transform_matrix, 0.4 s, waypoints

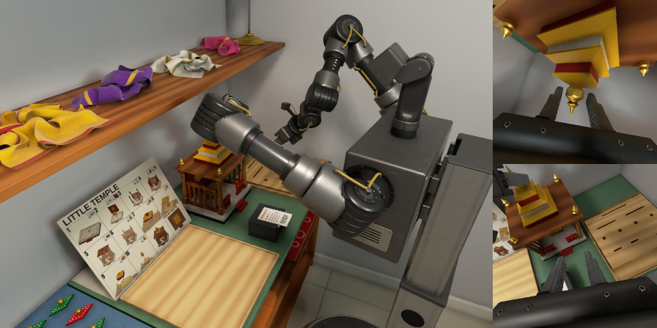R 487 -95 309, 64 -4 -77, -6 -100 0, 34. L 718 0 321, 74 -34 -58, 42 91 -1, 43. Base. Camera -88 866 884, 51 -69 -51, -80 -60 0
right matrix: 0.766 -0.059 0.640 0.487 -0.047 -0.998 -0.037 -0.095 0.641 -0.002 -0.768 0.309; gripper: 0.034
left matrix: -0.527 0.416 0.741 0.718 0.234 0.909 -0.344 0.000 -0.817 -0.007 -0.576 0.321; gripper: 0.043
base: 0.000 0.000 0.000

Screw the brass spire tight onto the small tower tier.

right matrix: 0.766 -0.059 0.640 0.487 -0.047 -0.998 -0.036 -0.095 0.641 -0.002 -0.768 0.309
left matrix: -0.574 -0.045 0.817 0.718 -0.029 0.999 0.035 0.000 -0.818 -0.003 -0.575 0.322
